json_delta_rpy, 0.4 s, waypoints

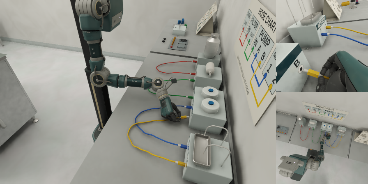R 562 -271 18, 75 0 -67, 0 -100 0, 0, tips 18 36 107, 19 53 108, 7 45 62, -10 44 55, -22 42 50. Base. Camera 544 -885 687, -25 73 -64, 95 32 -2

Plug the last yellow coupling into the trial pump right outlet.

{"arm": {"position": {"x": 10.3, "y": -0.5, "z": 1.1}, "rotation": {"roll": 0.0, "pitch": 0.7, "yaw": 0.0}, "thumb": {"thumb_x": 1.0, "thumb_y": 10.4, "thumb_z": -5.5}, "index": {"index_x": 2.0, "index_y": -9.6, "index_z": -6.4}, "ring": {"ring_x": -0.1, "ring_y": -0.5, "ring_z": 0.2}, "little": {"little_x": 0.4, "little_y": -0.2, "little_z": 0.3}}, "base": {"forward": 0.1, "left": 0.0, "turn_left": 0.0}}
